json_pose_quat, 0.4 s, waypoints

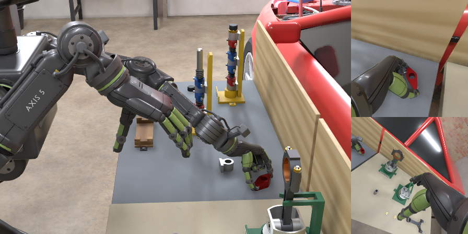R 398 -447 379, 0 0 -100, 100 0 0, 96, tips 15 -12 123, 21 106 124, 4 106 125, -13 107 122, -28 104 102. L 692 -41 17, 34 -36 -87, -73 -69 0, 46, tips 15 -4 124, 15 -86 125, 7 -44 73, -10 -41 65, -21 -39 58. Base. Camera 428 -1190 816, 2 89 -46, 100 -3 -2
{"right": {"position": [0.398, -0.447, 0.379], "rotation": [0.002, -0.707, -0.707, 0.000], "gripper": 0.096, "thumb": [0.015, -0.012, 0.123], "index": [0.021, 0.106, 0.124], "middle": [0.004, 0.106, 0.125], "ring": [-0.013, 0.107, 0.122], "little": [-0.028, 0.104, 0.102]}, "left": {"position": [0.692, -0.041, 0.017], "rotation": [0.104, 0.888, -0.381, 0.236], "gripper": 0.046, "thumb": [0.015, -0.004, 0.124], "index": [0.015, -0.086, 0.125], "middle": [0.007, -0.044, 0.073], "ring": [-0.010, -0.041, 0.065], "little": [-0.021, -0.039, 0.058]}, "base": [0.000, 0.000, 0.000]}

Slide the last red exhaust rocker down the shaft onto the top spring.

{"left": {"position": [0.692, -0.040, 0.034], "gripper": 0.030, "thumb": [0.015, -0.024, 0.123], "index": [0.017, -0.066, 0.124], "middle": [0.007, -0.044, 0.068], "ring": [-0.010, -0.040, 0.060], "little": [-0.020, -0.040, 0.054]}}
